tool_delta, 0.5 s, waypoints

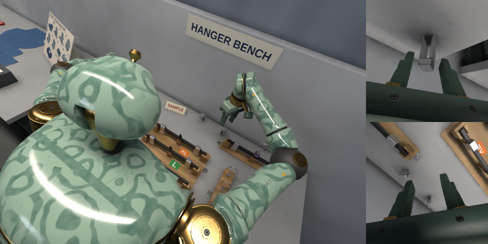R 275 540 482, 0 100 0, -89 0 -46, 42. L -310 711 961, 4 83 56, -100 0 7, 42. Base. Camera 751, 11 76 64, 99 -14 0

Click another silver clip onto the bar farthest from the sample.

R500500500 L501500502500500500460 B500500500
